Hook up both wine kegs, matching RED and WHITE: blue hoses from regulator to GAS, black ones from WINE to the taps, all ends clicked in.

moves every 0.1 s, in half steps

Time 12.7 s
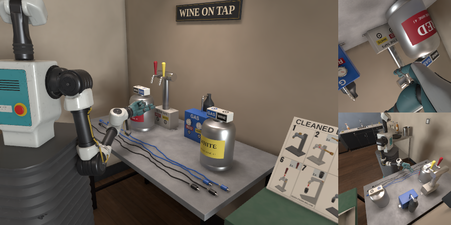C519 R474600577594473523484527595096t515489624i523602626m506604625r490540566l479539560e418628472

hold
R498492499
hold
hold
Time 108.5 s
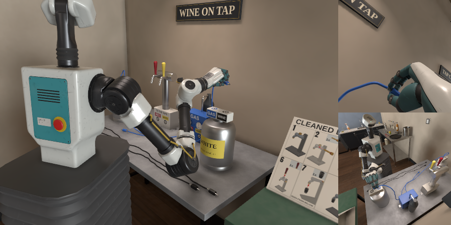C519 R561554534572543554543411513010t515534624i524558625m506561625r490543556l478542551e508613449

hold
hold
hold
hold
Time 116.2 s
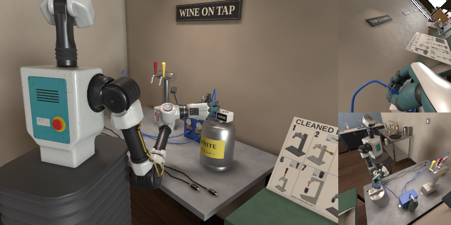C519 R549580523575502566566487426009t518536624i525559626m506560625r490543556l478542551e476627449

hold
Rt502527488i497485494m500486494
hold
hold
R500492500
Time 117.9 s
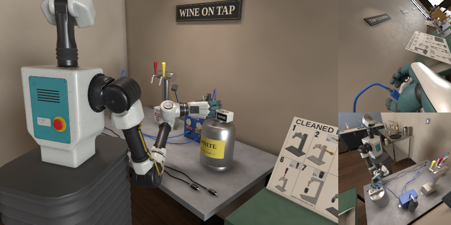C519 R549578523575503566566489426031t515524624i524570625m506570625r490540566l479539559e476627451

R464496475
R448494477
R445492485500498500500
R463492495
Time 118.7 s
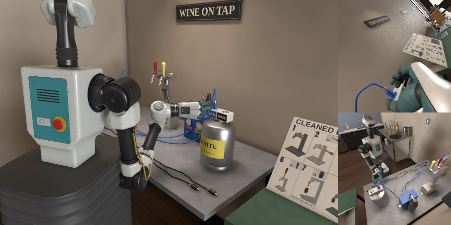C519 R539577519574503567567490426030t515524624i524569625m506569625r490540566l479539560e463629449

R496496499
hold
R496496499
hold
hold
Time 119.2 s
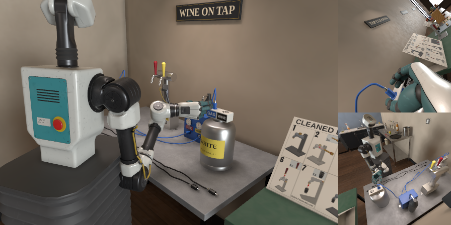C519 R539577519574503567567489426030t515524624i524569625m506569625r490540566l479539560e463629449

R491482495491496492500
R487468491482492484500
R482454487473486477500
R478446489466484472500
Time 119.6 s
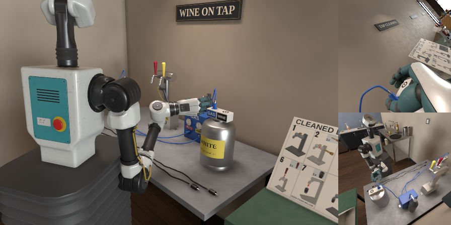C519 R537572517571504570569474432030t515524624i524569625m506569625r490540566l479539560e464629446

R475444495466482469500
R475444502465482467500
R469446508468484467500
R465450510471486470500
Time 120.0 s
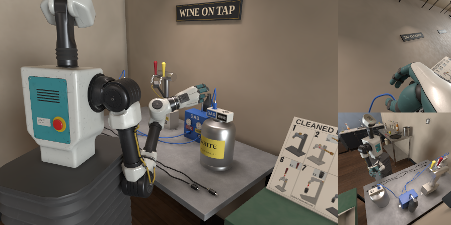C519 R531561518563507577567444451030t515524624i524569625m506569625r490540566l479539560e468629440

R466458513475488474500
R470464511480490478500
R479478506488494487500
hold
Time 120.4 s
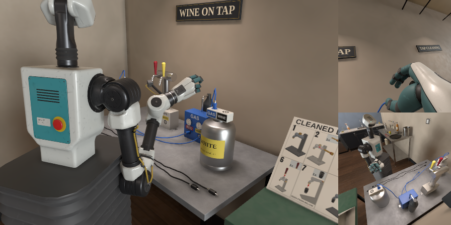C519 R526554520559510580560428465030t515524624i524569625m506569625r490540566l479539560e466629442

hold
hold
hold
R497498500
R499498502
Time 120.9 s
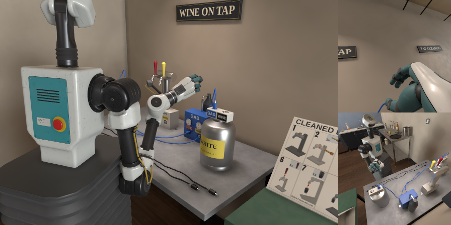C519 R526554520559510580560428465030t515524624i524569625m506569625r490540566l479539560e466629442

R499498502
R499498502
hold
hold
hold
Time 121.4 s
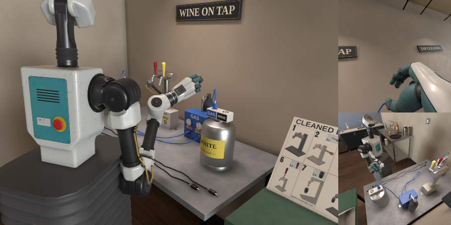C519 R526555520559509580560428465030t515524624i524569625m506569625r490540566l479539560e466629442

B502504500
B506510500
B511518500
B515526500
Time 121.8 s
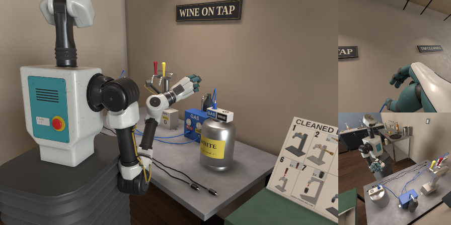C519 R523555523559509580560428465030t515524624i524569625m506569625r490540566l479539560e463629446

B519533500
B522539500
B526544500
B529549500
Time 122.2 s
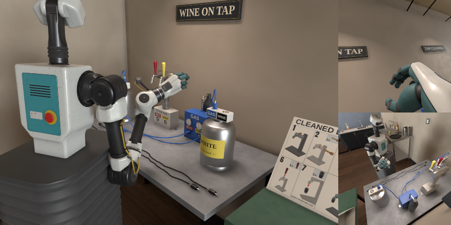C519 R510554537559509580559428465030t515524624i524569625m506569625r490540566l479539560e450629460

B531553500
B532557500
B534559499
B535561499
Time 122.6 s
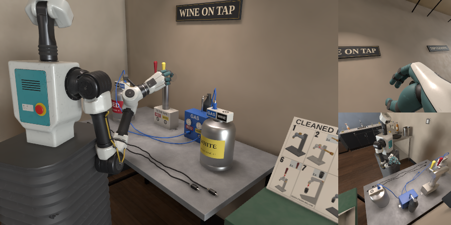C519 R492555559559509580559428465030t515524624i524569625m506569625r490540566l479539560e432629481

B536562500
B536561500
B535560500
B533557500
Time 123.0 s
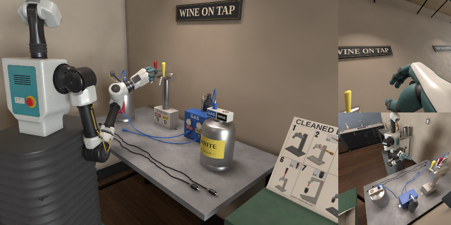C519 R474555579559509580559428465030t515524624i524569625m506569625r490540566l479539560e413629504

B531554500
B529550500
B526545500
B523539500
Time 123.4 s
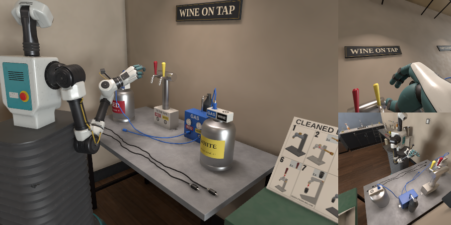C519 R455555601559510580559428465030t515524624i524569625m506569625r490540566l479539560e397629522

B519534500
B515527500
B511520500
B508512500
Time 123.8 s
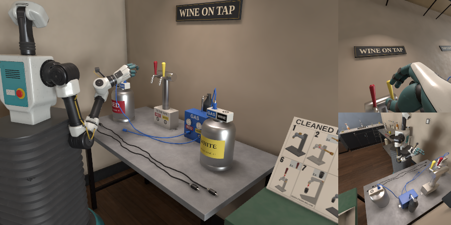C519 R446555612559509580559428465030t515524624i524569625m506569625r490540566l479539560e387629533

hold
hold
hold
hold
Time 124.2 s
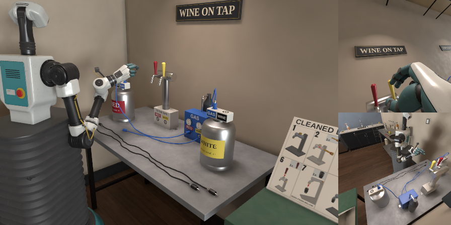C519 R446555612559510580560428465030t515524624i524569625m506569625r490540566l479539560e386629534

hold
hold
hold
hold
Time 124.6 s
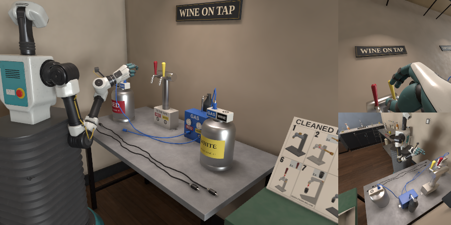C519 R445555613559510580559428465030t515524624i524569625m506569625r490540566l479539560e386629535

hold
R502530504488496505500
R505564510473492511500
R507592514460486513500
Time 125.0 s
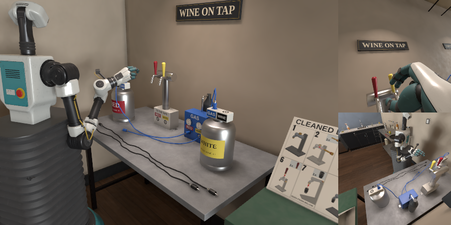C519 R446560613557516581562427470030t515524624i524569625m506569625r490540566l479539560e386630531

R504606517453482515500
R500612516451478514500
R494614513450476513500
R489612507451472511500
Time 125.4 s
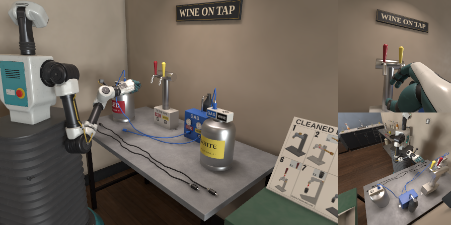C519 R446587617541551576571430509030t515524624i524569625m506569625r490540566l479539560e388628518

R485608503453470512500
R480604496453470512500
R477600493453470512500
R474592491453470512500
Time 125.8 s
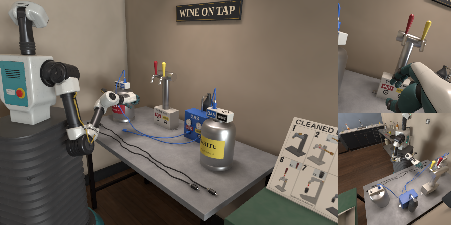C519 R442611615520577560570446546030t515524624i524569625m506569625r490540566l479539560e395625507

R473584488454468514500
R476572488456468512500
R479562488458470512500
R484550491463472510500
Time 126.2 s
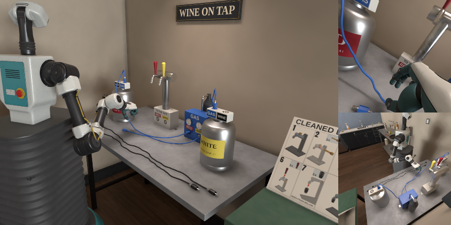C519 R437628612502594534560471575030t515524624i524569625m506569625r490540566l479539560e405621504

R488540492468476510500
R492528494475480508500
R494520495482486506500
R494510498489492504500
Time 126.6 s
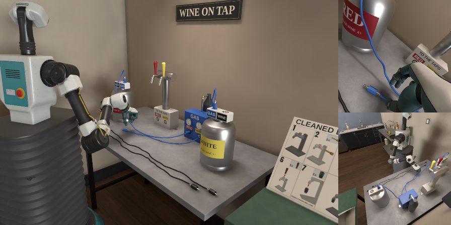C519 R435636609493599515549490586030t515524624i524569625m506569625r490540566l479539560e413618506

hold
hold
R488518514501502498500
R478538526501504498500
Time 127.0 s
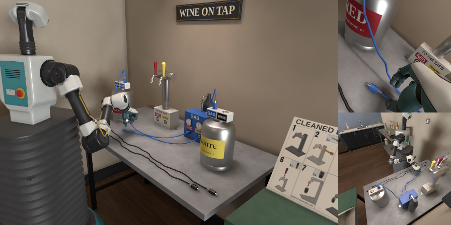C519 R434637610493599514548491587030t515524624i524569625m506569625r490540566l479539560e410620509

R473550529500506500500
R476548525
R487544515
R495532506
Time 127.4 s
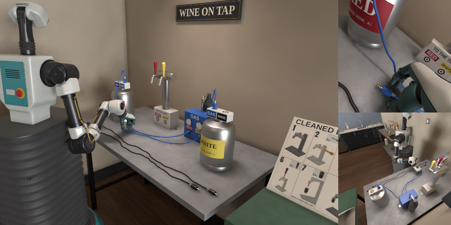C519 R430648615493599514551492586030t515524624i524569625m506569625r490540566l479539560e393627517

R499516502
R497504500500502500500
hold
hold
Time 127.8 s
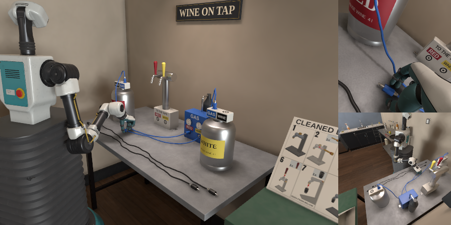C519 R430650615493599514551492586030t515524624i524569625m506569625r490540566l479539560e391628517

Rt501504500i500497500m500497500
R499500502500502500500t501503500i500498500m500498500r500500499l500500499
Rt501509499i500495499m500496499r500500497l500500498
Rt501514497i499493498m500493498l501500497
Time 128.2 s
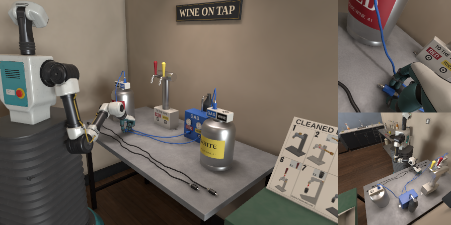C519 R430650615493599514552492585021t515530624i524565625m506566625r490540564l478539558e391628518

R497500500t501514496i499492498m500492497r500500497
Rt501511497i499494499m500493498r500500497l501501497
Rr500500497
Rt501505499m500497500r500500497l500500498
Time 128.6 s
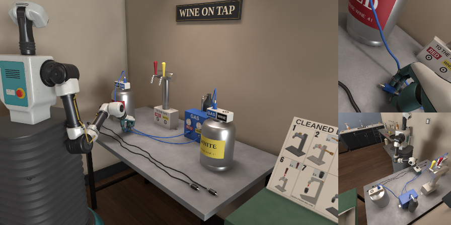C519 R430650615493599514552492585012t515535622i523563625m506561624r490540561l479540555e390628518

Rt501504499i500495499r500500497l500500498
R499494502l500500498
R499474502t501506498i500494498m500497499r500501497l500501498
R500446500t500506499i499494499l500501498
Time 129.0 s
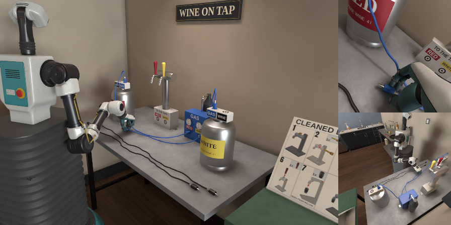C519 R430647616493599514552492585012t515535623i524562625m506560624r490540558l479540553e391628518

R504416501501506496500i499495499
R512396502502512491500r500501499l500501499
R524384502504524485500t501508497i499494498m500497499
R537378503506532481500t501510497m499496499r499502499
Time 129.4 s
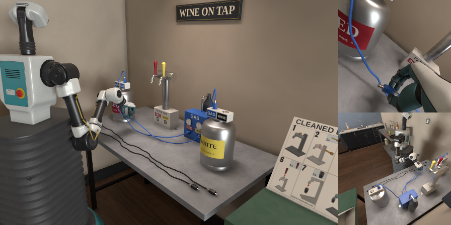C519 R434626616503599517561485578011t515534623i524561625m507560624r490541556l478541551e394628527

R543378499507538477500t502511497i499493498m499495499
R544376495507538477500t502512496i499493498
R543376487509540477500i499492498m500495498
R544378479509540477500i499492498m500495498
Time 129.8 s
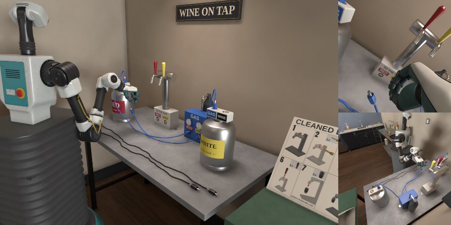C519 R443603615521596520575472560000t516544620i523556624m506556623r490543556l478541551e393627548

R544382469509540474500t500504499
R544384461509540471500t499492504i501501502m501501503r500498510l501498508
R541388451510540469500t499493504i501500502m501501503
R539392444512540468500t499495503i500499501m500499502
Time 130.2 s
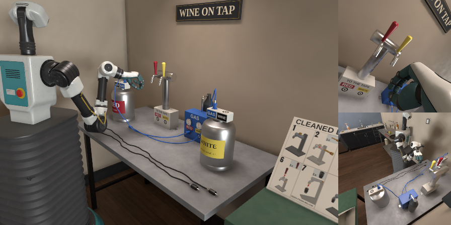C519 R455577605547587517581450530002t515538624i524555626m507555625r490540565l479539558e397620564

R539396439511538465500t499501501i500495500m500496500
R526426454509526474500t500504501m500496500
R510466479m500497500
Rt500502499
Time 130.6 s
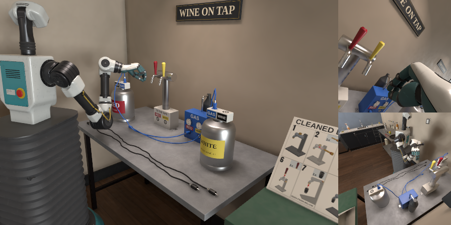C519 R461564598561578513577438515000t515541625i524551625m506551625r490541566l479539559e405617566

Rt501509497i499495499m499495498r500500499l500500499
R496500502t501511496i498494498m499494497r500500498l500500498
R494524513498492506500t501504498i499500499m500500499
R490554528494486513500t500491500i500511500m501512500r501500500l501500500
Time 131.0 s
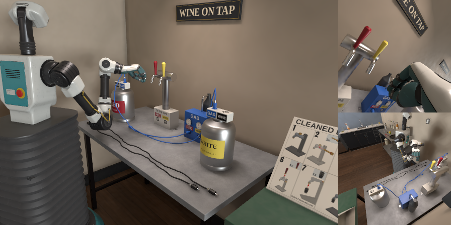C519 R460566599560579514577439517000t515542624i524550625m506550625r490541564l478539558e404617565

R485582540492478519500t500483500i502516500m501518500r500500502l500500502
R481600550491474523500t500483501i500517500m500517501
R479608550489472525500l500500501
R474612549490472528500i499505500
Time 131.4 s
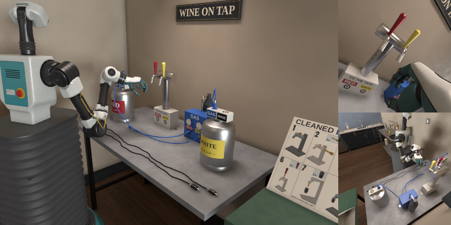C519 R456590610541590517581456537029t515526624i524569625m506569626r490541566l478539559e399623555

R471614544491472529500t500498500
R468616538491474529500
R467612532494474529500
R464608530497476529500
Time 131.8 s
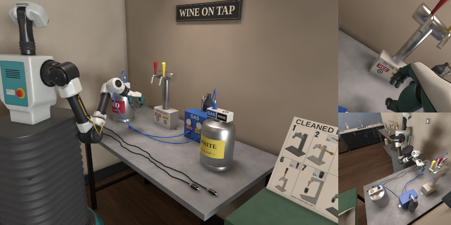C519 R449615618518597517580476555030t515524624i524569625m506570626r490541566l478539559e396627544

R466594521496480526500
R469584515498482524500
R474564512499486520500
R481548507498490514500
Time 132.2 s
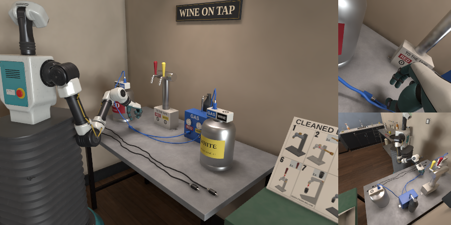C519 R442632622500599515576490565030t515524624i524569625m506570626r490541566l478539559e395628536

R489524504
R494506500500498503500
hold
hold
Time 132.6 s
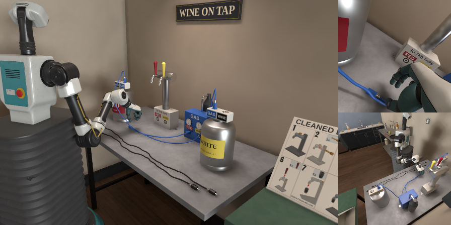C519 R441635622497599515575492566030t515524624i524569625m506570626r490541566l478539559e395628534

hold
hold
R500496500
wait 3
R500506531501502498500i500499500m500499500
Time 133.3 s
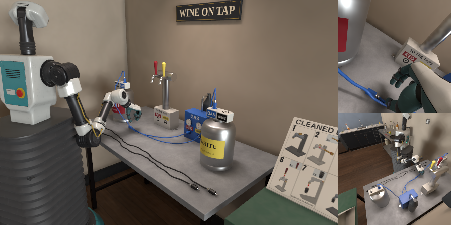C519 R442635622497599515575492566030t515524624i524569625m506570626r490541566l478539559e396628534

R502518559501504498500
R499528560498504499500
R497532537
R496532515
